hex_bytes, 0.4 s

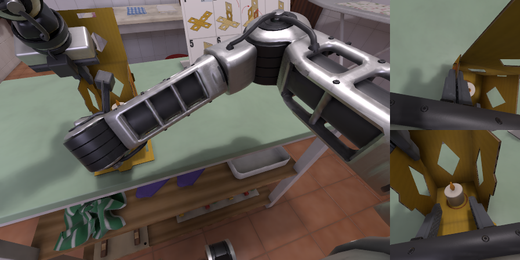R -194 275 313, -30 48 82, 94 0 34, 50. L -262 198 360, -15 86 48, 95 -1 32, 1. Base. Camera 312, 0 72 69, 100 0 0

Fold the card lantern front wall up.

7F67FD5BE85E6877B28BD800800800800800800FFF800800800
